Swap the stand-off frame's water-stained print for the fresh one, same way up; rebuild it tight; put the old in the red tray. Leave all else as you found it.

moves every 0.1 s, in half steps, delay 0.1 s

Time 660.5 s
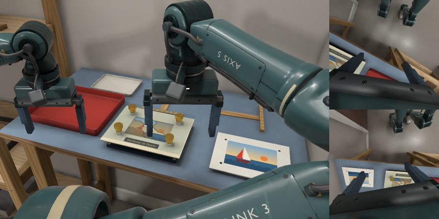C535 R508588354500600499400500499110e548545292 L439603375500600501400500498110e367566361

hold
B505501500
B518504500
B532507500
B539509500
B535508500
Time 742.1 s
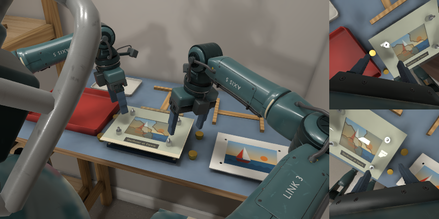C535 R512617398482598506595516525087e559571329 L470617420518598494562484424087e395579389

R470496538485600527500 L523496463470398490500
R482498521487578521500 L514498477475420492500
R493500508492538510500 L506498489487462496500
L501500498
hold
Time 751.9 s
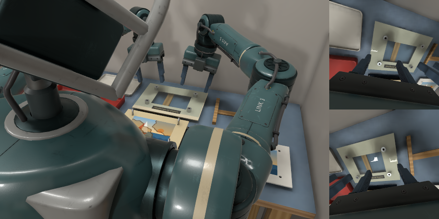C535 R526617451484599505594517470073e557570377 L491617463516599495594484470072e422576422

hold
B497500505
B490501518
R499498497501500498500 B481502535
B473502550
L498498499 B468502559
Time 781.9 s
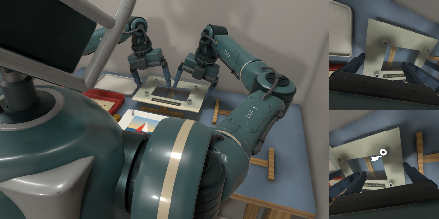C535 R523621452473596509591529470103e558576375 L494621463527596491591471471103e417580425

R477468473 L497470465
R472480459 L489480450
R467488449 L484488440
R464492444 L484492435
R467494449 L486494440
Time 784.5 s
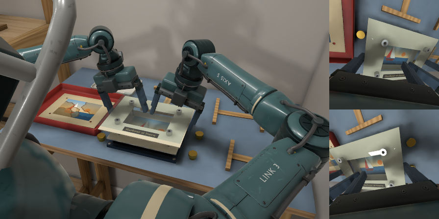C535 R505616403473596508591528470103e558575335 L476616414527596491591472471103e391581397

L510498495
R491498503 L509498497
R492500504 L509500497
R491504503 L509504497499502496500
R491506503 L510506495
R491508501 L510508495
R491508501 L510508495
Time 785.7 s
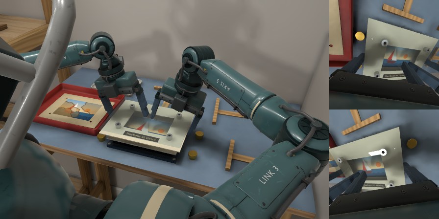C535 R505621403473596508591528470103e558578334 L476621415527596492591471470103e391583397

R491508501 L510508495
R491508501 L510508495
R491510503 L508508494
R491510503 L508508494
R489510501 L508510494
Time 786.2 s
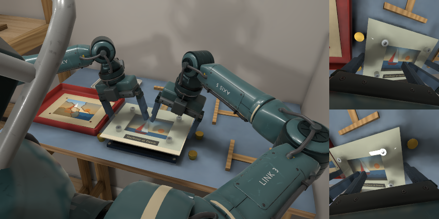C535 R505624403473596508591528470103e558579334 L476624415527596491591471470103e390585397

R491508501 L508510494
R491508501 L508508494
R491508501 L508506494
R491504501 L508504494
R491504503
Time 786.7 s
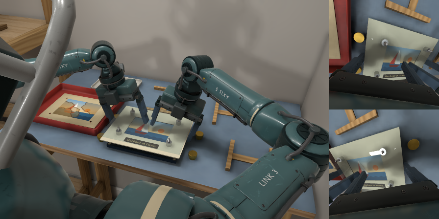C535 R505626403473596509591528470103e558580334 L476626415527596492591471470102e390586397

hold
hold
R499500497 L501502498
R506500496 L494500500
R510500495 L491498501
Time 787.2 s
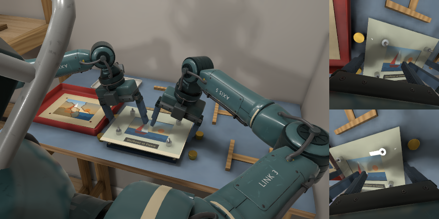C535 R506627403472596509591529471102e559580333 L475627415528596491591470470101e389586397

R509492497 L491492503
R504474499 L495476503
R504458501503494499485 L496458501502506501485
R514462503508458488500 L487462496513542504500
R529476508513420479460 L472476489525580508460
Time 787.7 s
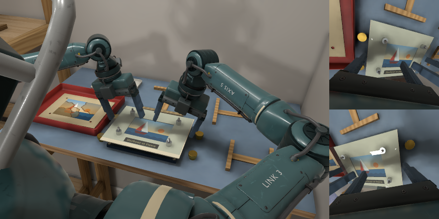C535 R508620403474596508595527484092e559577333 L473620414526596491586473457087e388582397

R551482517515404475460 L452484480528598511460
R570488524513400475460 L436488472525600513464
R573504522508398475500 L434504469521602513500
R561524519506396477500 L441522474516602514500
R540532512501396479500 L461530485514602515500
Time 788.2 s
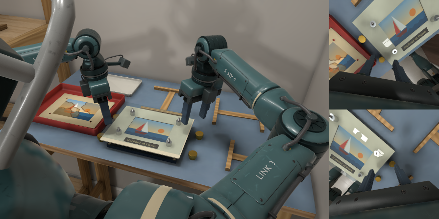C535 R523619408489599503577506563051e556575336 L459619408511599497524494403046e382579397

R521528505498402480500 L479528493511596516500
R508514501500440487500 L492516497505560510500
R504504499499478496500 L498506499501522504500
R500500500
hold
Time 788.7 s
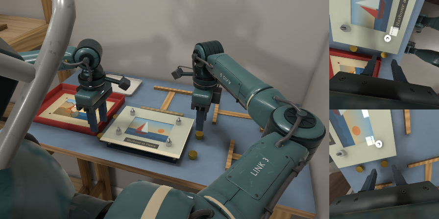C535 R528624409500600499531500595043e554575339 L455624407500600500468500405042e382580396

hold
R500500500
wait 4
R500522500 L500520500
R500542500500500500494 L503542499500500500495
R500552500 L503554499
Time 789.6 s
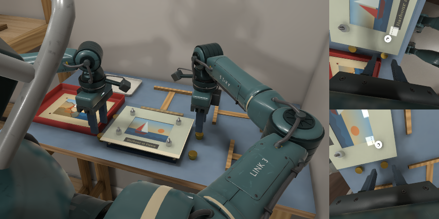C535 R527627409500600499531501595043e554576339 L455626407500600500469500405042e381581396

R500550500 L501550498
R500538500 L501536498
R500522500 L500520500
L500510500
R500502500
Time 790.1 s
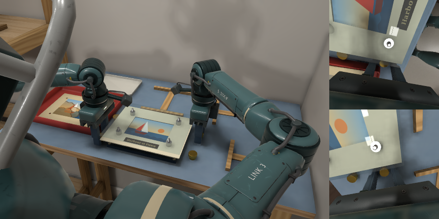C535 R527636409500600499531501595037e554581339 L455636407500600500469500405037e381586396

hold
R500500500500500500484 L500498500501500498484
hold
L500500500500500500500
hold
hold
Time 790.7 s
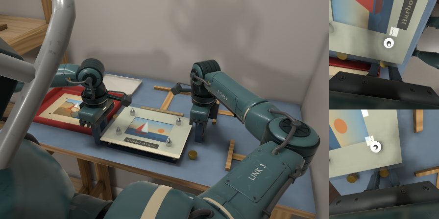C535 R527636409500600499531500595024e554581339 L455636407500600500469500405024e381586396

hold
hold
hold
L502502501
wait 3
R500480500 L499482502
R500462500 L499464502
R500454500 L500454500
R500454500 L500454500
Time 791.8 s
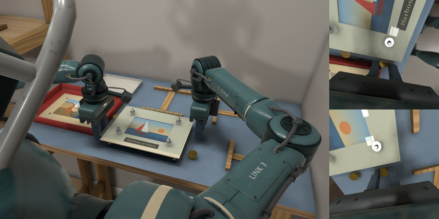C535 R527631409500600500531500595024e554578339 L455631407500600500469500405024e381583396

R499454502 L500454500
R499456502500496500500 L500456500500494500500
R500468500500472500500 L500468500500456500500
R500482500500446500500 L500482500499416502500
R497484501500434500500 L502484501499400502500
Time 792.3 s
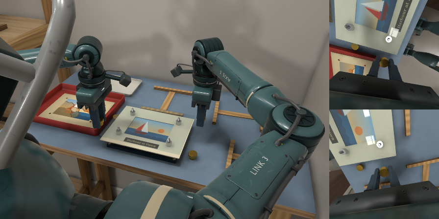C535 R527621409500600500517500599024e554574339 L455621407500600500491500400024e382579397

R495480503500432500500 L505480497500396500500
R490482505498432499500 L512482496500396500500
R482488509498432499500 L518488496500396500500
R477494513500432500500 L523494495500396500500
R474498514500432500500 L526496492500396500500
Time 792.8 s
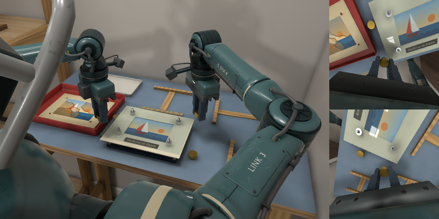C535 R524617410500600500454500589024e551572342 L459617406500600500578500437024e386577397

R472498514500432500500 L528498491499396502500e525488500
R472498514500432500500e479492518 L528498493499396502500
R472498514498432499500 L528498493500396500500
R473498516500432500500 L528498493500396500500
R474500514500432500500 L526500492500396500500
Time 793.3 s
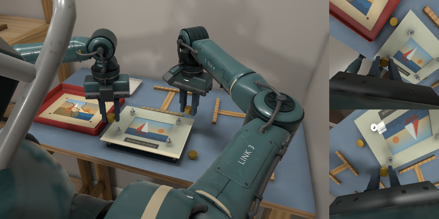C535 R517616414500600500410501543024e545571346 L466616404500600500595500530024e393575397

R477498513500434500500 L523498493500396500500
R480498510500432500500 L518498496500396500500
R487498506500436500500 L512500496500402500500
R495500503500460500500 L505500497500438500500
hold
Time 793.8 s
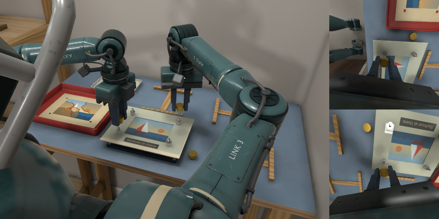C535 R512616417500600500401500488024e542571349 L471616402500600500539500592024e397574397

L500500500
hold
hold
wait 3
R501512492 L495512503
R501524485 L490524505
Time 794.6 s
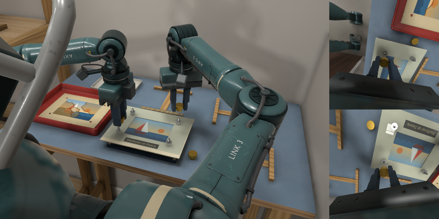C535 R512616417500600500402500482024e542572348 L471616402500600500530500595024e397574397

R500526487 L490526505
R499520491 L494520504500498500500
R499516496 L497514501
R500512500 L500512500
hold
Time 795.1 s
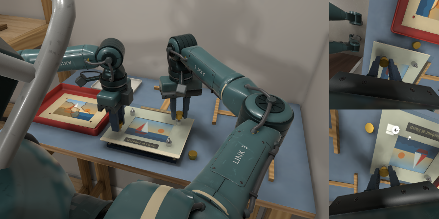C535 R512622414500600500402500482024e544575347 L469622403500600500529500596024e395577397

R500502500
hold
hold
R500502500500548500500 L500502500500550500500
R500504500500598500500 L500504500500600500500
R500504500500616500500 L500506500500618500500
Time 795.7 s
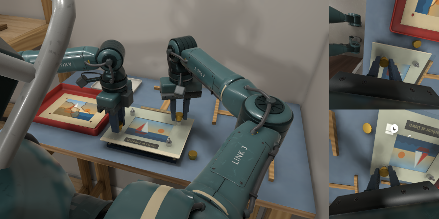C535 R512623415500600500400500496024e544575347 L469623403500600500543500590024e395577397

R500504500500618500500 L500506500500618500500
R500504500502620501500 L500506500500618500500
R500504500502618501500 L500506500501618498500
R500504500500620500500 L502506501501620498500
R500504500500620500500 L502506501500620500500
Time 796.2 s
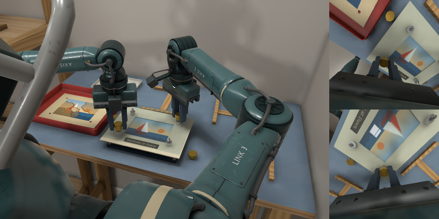C535 R512623415500600500462500593024e544575347 L469623403500600500599500490024e395577397

R499504502502618501500 L502506501500618500500
R499504502502618501500 L502506501500620500500
R499504502502618501500 L502504501498618499500
R499504502502620501500 L502504501498620499500
R499504502502620501500e499496502 L502504501501620498500
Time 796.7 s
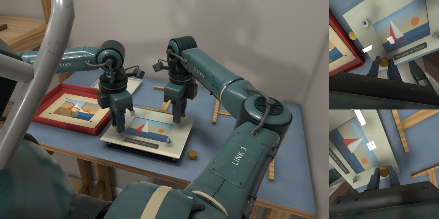C535 R512623414500600500558500582024e544575347 L469623403500600500545500411024e395577397

R499504502502618501500 L503504499501620498500
R499504502502620501500 L503504499499620497500
R499504502502618501500 L503504499498618499500
R499504502500620500500 L501504498500620500500
R499504502500618500500 L501504498501618498500
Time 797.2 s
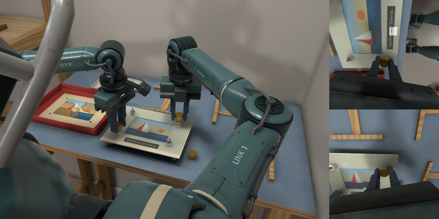C535 R512623414500600500599500483024e544575347 L469623403500600500439500421024e395577397

R501504503502618501500 L501504498498620499500
R501504503503618499500 L501504498500620500500
R502504501501618498500 L501504498500618500500
R502504501500620500500 L501504498500618500500
R500504500502620501500 L501504498498620499500
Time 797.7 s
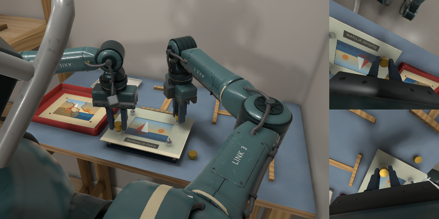C535 R512623414500600500528500404024e544575347 L469623403500600501402500520024e395577397

R500504500502610501508e503494497 L500506500500612500510
R500504500500570500500 L500504500500570500508
L500502500500524500500
R500500500500504500500
R500498500500492500500 L500500500500492500500
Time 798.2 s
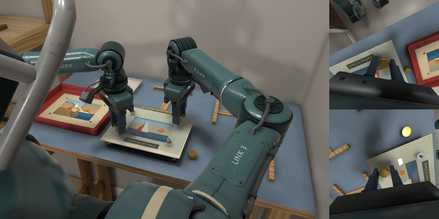C535 R512624414500600500454500411032e544575347 L469624403500600500443500582032e395578397

R500494500500450500500 L500494500500450500500
R499490502500406500500 L500490500500404500500
R500492500500384500500 L500492500500384500500
R500496500498380499500 L500498500499382502500
R500500500498382499500 L500500500497380501500
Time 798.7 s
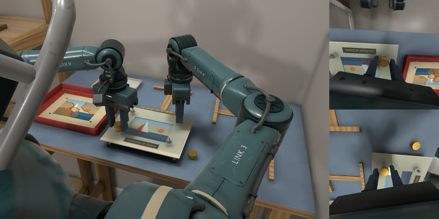C535 R512622414500600500522500402032e544574347 L469622403500600500404500526032e395577397

R500500500500382500500 L500500500500380500500
R500500500500382500500 L500500500500382500500
R500500500498380499500 L500500500500382500500
R500502500498380499500 L500500500500382500500
R500502500500382500500 L500500500500380500500
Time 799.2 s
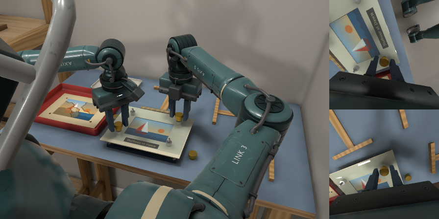C535 R512622415500600500594500467032e544574347 L469622403500600500426500433032e395577397

R500500500499382502500 L500500500500380500500
R500500500498380499500 L500500500500380500500
R500500500498382499500 L500500500499384502500
R500500500500380500500 L500500500499380502500
R500500500500382500500 L500500500500380500500
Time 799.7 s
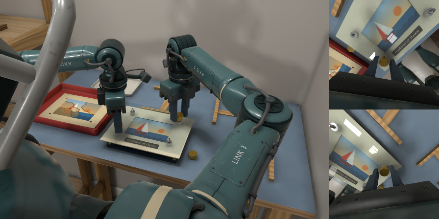C535 R512622415500600500563500578032e544574347 L469622403500600500539500408032e395577397

R500500500498382499500 L500500500500382500500
R500500500498380499500 L500500500500382500500
R500500500498382499500 L500500500499382502500
R500500500498382499500 L500500500499380502500
R500500500497382501500 L500500500500382500500
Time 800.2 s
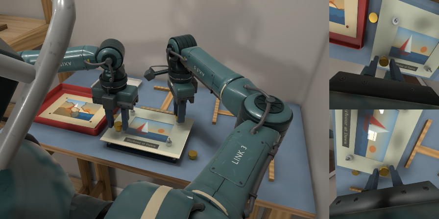C535 R512622414501600500458500591032e544574347 L469622403500600500600500496032e395577397

R500500500499380502500 L500500500500382500500
R500500500500382500500 L500500500500382500500
R500500500498382499500 L500500500499380502500
R500500500498390499489 L500500500499390502489e498494499
R500500500500430500500 L500500500500430500500
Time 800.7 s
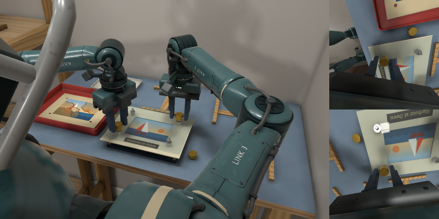C535 R512622414500600499400500502032e544574347 L469622403500600500548500588032e395577397

R500500500500474500500
R500502500
R500502500500508500500 L500500500500508500500
R500502500500550500500 L500502500500550500500
R500502500500596500500 L500502500500594500500
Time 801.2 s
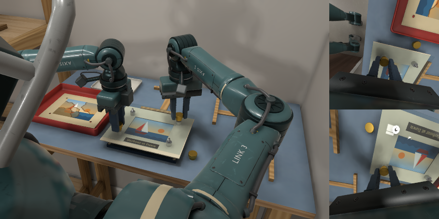C535 R512622415500600500401500488024e544574347 L469622403500600500536500593024e395577397

R500502500502616501500 L500502500500614500500
R500502500502618501500 L500502500500620500500
R500502500500618500500 L500502500500618500500
R500502500500618500500 L500502500501618498500
R500502500502620501500 L500502500501620498500
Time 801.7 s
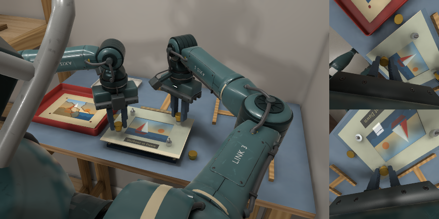C535 R512622415500600500443500582024e544574347 L469622403500600500599500513024e395577397

R500502500502618501500 L500502500500620500500
R500502500502618501500 L500500500500620500500
R499502502500620500500 L500500500500620500500
R499502502500620500500 L500502500501618498500
R499502502503618499500 L500502500501618498500
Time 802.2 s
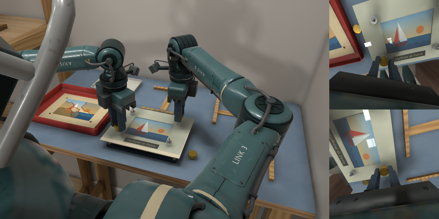C535 R512622414500600499539501592024e544575347 L469622403500600500563500422024e395577397

R499502502503620499500 L501500498500620500500
R499502502503620499500 L501500498500620500500
R499502502502618501500 L500500500498618499500
R499502502502620501500e500492500 L500500500498620499500
R499502502503620499500 L500500500500620500500
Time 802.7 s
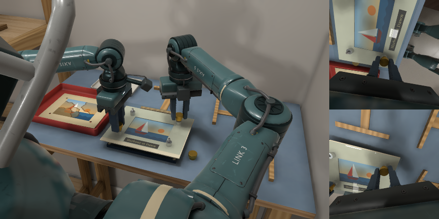C535 R512622414500600500600500506024e544575347 L469622403500600500458500409024e395577397

R499502502503618499500 L500502500500618500500
R500500500502618501500 L500502500500618500500
R500500500500618500500 L500502500501618498500
R500500500500620500500 L500500500501620498500
R499500502502620501500 L500500500500620500500
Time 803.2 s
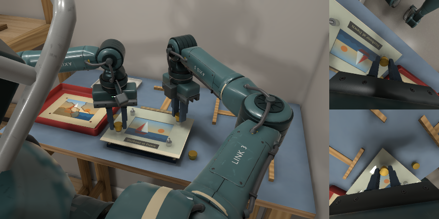C535 R512622414500600500538500408024e544574347 L469622403500600500400500509024e395578397

R500500500502618501500 L500500500500618500500
R500500500502610501500 L500500500500610500500
R500500500500568500500 L500500500500568500500
R500500500500524500500 L500500500500524500500
hold
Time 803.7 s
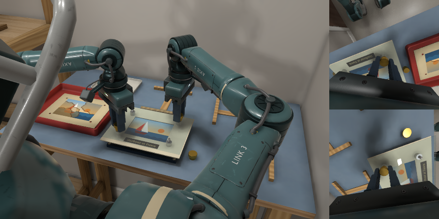C535 R512622415500600500455500411024e544574347 L469622403500600500443500582024e395578397

hold
R500500500500500500510 L500500500500500500508
R500500500500500500508
hold
hold
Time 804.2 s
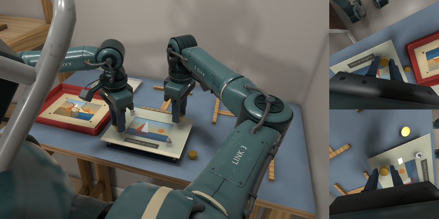C535 R512622415500600500454500411032e544574347 L469622403500600500443500582032e395578397

R500500500500492500500 L500500500500492500500
R500500500500450500500 L500500500500450500500
R500500500500406500500 L500500500500404500500
R502500501498386499500 L500500500500386500500
R500500500498382499500 L500500500500382500500
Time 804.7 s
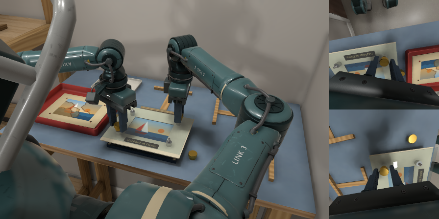C535 R512622415500600500499500400032e544574347 L469622403500600500412500547032e395578397

R500500500500380500500 L500500500500380500500
R500500500500380500500 L500500500499380502500
R500500500500382500500 L500500500497382501500e498496499
R500502500500382500500 L500500500500382500500
R500502500498382499500 L500502500500382500500
